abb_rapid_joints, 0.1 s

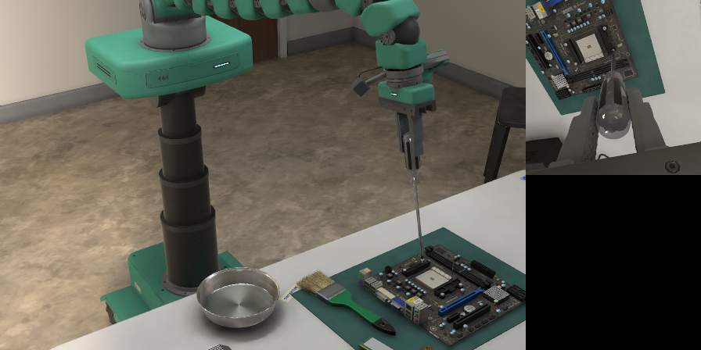R joints 11 30 -12 -4 -1 32 -71, 830 100 244, 20 3 -98, -98 9 -19, 27. Torso joints 392. Camera 1759 -755 846, -77 44 -46, 52 85 -4
MoveAbsJ [10.7,29.8,-12.2,-4.1,-1.1,31.9,-71.4], vmax, fine, tool0;
g_MoveTo 27.1;
Set_torso [391.9];

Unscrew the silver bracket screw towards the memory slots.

MoveAbsJ [10.6,30.1,-12.2,-4.5,-1.6,32.1,-101.0], vmax, fine, tool0;
g_MoveTo 0.4;
